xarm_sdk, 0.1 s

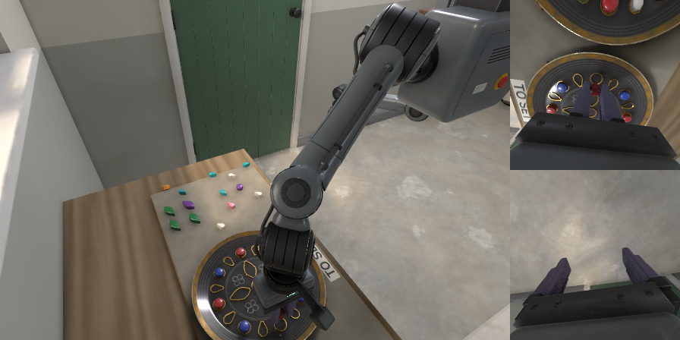R 528 -81 577, 0 0 -100, 0 100 0, 94. L -259 758 839, 1 0 -100, 5 100 0, 20. Base. Camera -474 922 1410, 68 -36 -64, -47 -88 -1
right.set_servo_cartesian([527.9, -81.2, 576.8, 180.0, 0.0, -180.0])
right.set_gripper_position(850)
left.set_servo_cartesian([-259.3, 757.6, 838.7, 179.9, 0.5, 177.3])
left.set_gripper_position(179)
base.move(0.0, 0.0, 0.0)

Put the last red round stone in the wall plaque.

right.set_servo_cartesian([528.5, -81.1, 577.0, 180.0, 0.0, -180.0])
left.set_servo_cartesian([-267.5, 759.6, 831.1, 179.7, 0.1, 178.9])
left.set_gripper_position(155)
base.move(0.1, -0.1, 0.0)
